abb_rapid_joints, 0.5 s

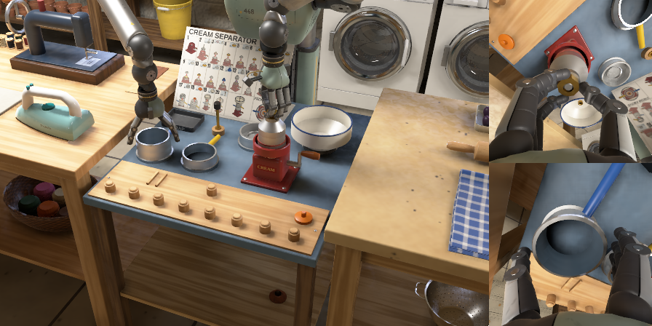R joints 101 48 -125 113 -62 -3 27, 457 -265 56, -1 0 -100, -58 82 1, 126, tips 0 -76 145, 23 74 146, 0 74 147, -23 74 146. L joints 131 27 -127 124 -57 21 -128, 436 132 226, 0 0 -100, -64 -77 0, 32, tips 0 22 145, 23 -10 143, 0 -27 148, -23 -9 143. Torso joints 683. Base. Camera 1735 573 1010, -76 -31 -58, -37 93 -1
T_ROB_R: MoveAbsJ [100.7,47.7,-124.8,112.6,-62.5,-3.0,26.8], vmax, fine, tool0;
T_ROB_R: g_MoveTo 126.1;
T_ROB_R: Set_thumb [0.0,-75.9,144.9];
T_ROB_R: Set_index [23.0,73.8,146.5];
T_ROB_R: Set_middle [0.0,73.6,146.8];
T_ROB_R: Set_ring [-23.0,74.0,146.4];
T_ROB_L: MoveAbsJ [130.8,26.6,-127.4,123.9,-56.6,20.9,-128.2], vmax, fine, tool0;
T_ROB_L: g_MoveTo 31.5;
T_ROB_L: Set_thumb [0.0,21.8,144.6];
T_ROB_L: Set_index [23.0,-9.6,143.0];
T_ROB_L: Set_middle [0.0,-27.4,147.8];
T_ROB_L: Set_ring [-23.0,-8.7,142.7];
Set_torso [683.1];
Set_base [0.0,0.0,0.0];

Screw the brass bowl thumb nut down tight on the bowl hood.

T_ROB_R: MoveAbsJ [100.7,47.9,-124.8,112.8,-62.4,-3.2,26.8], vmax, fine, tool0;
T_ROB_R: Set_thumb [0.0,-75.8,144.9];
T_ROB_R: Set_index [23.0,73.0,146.7];
T_ROB_R: Set_middle [0.0,73.3,146.8];
T_ROB_R: Set_ring [-23.0,74.0,146.5];
T_ROB_L: MoveAbsJ [130.7,26.7,-127.5,123.7,-56.6,20.9,-128.1], vmax, fine, tool0;
T_ROB_L: g_MoveTo 52.8;
T_ROB_L: Set_thumb [0.0,35.7,144.4];
T_ROB_L: Set_index [23.0,-32.3,145.9];
T_ROB_L: Set_middle [0.0,-37.4,146.9];
T_ROB_L: Set_ring [-23.0,-32.8,145.6];
